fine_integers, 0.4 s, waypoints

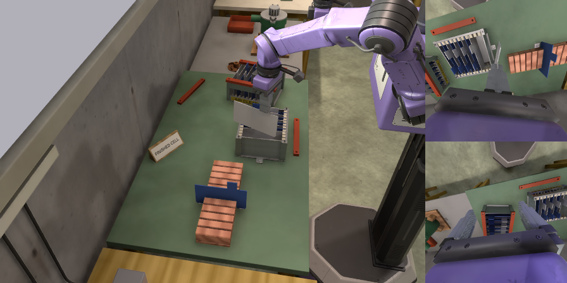R 320 -239 292, 0 0 -100, 0 100 0, 94. L 463 154 246, 1 0 -100, 37 93 0, 1. Base. Camera 406 1103 944, 17 -73 -66, -98 -21 -2
31971,-23949,29184,0,-31397,8,9400,46284,15418,24570,5935,30788,10,84,0,0,0

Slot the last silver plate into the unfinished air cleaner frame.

31968,-23979,29175,1,-31404,-13,9400,43738,10030,20759,-507,31356,-118,0,-1,-1,2
